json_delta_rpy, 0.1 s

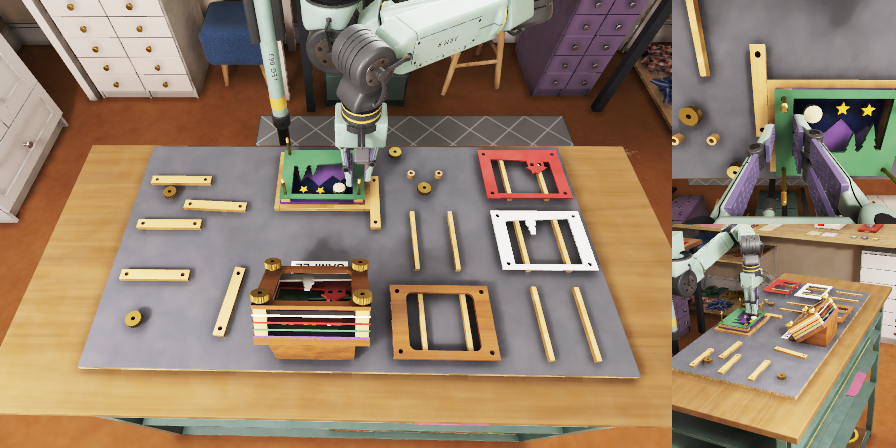R 529 -23 911, 0 0 -100, -24 -97 0, 21. Base. Camera 997 -160 1508, -52 10 -85, 22 98 -2

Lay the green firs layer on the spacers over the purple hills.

{"arm": {"grip": 0.26}}
